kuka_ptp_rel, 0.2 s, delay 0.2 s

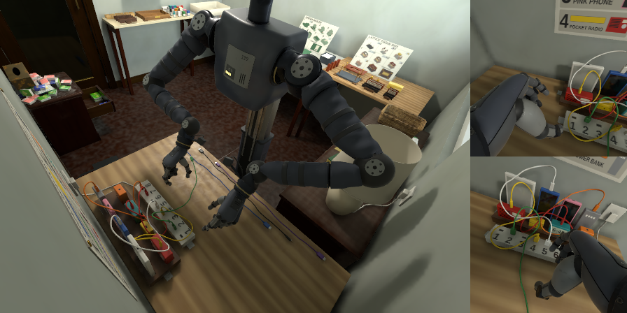R joints 38 28 -87 114 -3 -74 106, 411 14 119, 8 35 -94, 99 -12 4, 43, tips 15 6 122, 15 83 119, 7 44 74, -10 41 66, -21 39 60. L joints 47 70 -93 126 -11 -56 144, 456 242 183, 38 -46 -80, -82 -57 -5, 43, tips 15 -7 124, 15 -86 126, 6 -44 74, -10 -40 66, -21 -39 60. Torso joints 886. Base. Camera 708 497 856, -56 -42 -72, -69 71 12

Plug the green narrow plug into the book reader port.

R: PTP_REL {A1 -1.60, A2 2.78, A3 -3.06, A4 4.85, A5 -2.23, A6 -6.16, A7 0.24}
R: GRIP(16.7)
R: SET_thumb({thumb_x 1.2, thumb_y 7.9, thumb_z 0.1})
R: SET_index({index_x 1.4, index_y -8.0, index_z 0.3})
L: PTP_REL {A1 4.26, A2 -0.64, A3 1.38, A4 2.57, A5 13.91, A6 -1.23, A7 -2.90}
L: GRIP(18.9)
L: SET_thumb({thumb_x 0.0, thumb_y -5.0, thumb_z 0.1})
L: SET_index({index_x 0.0, index_y 5.4, index_z 0.0})
